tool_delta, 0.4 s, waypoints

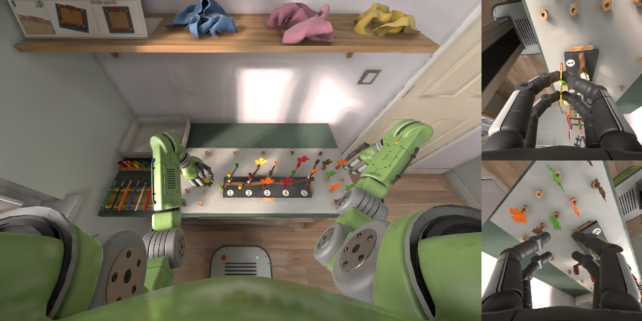R 503 633 385, -17 98 13, -59 0 -81, 34, tips 19 -25 146, 18 25 147, -18 25 146, -18 -25 146. L -149 646 309, 39 92 -8, 15 2 99, 0, tips 19 5 147, 18 -7 147, -18 -7 146, -18 6 146. Base. Head 0 57. Camera 1657, 0 84 54, 100 0 0

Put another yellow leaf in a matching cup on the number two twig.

R500500500500500500501t500500500i500500500m500500500r500500500 L363519497493505487500t500493497i500512495m500508496r500491496 B500500500 E500500
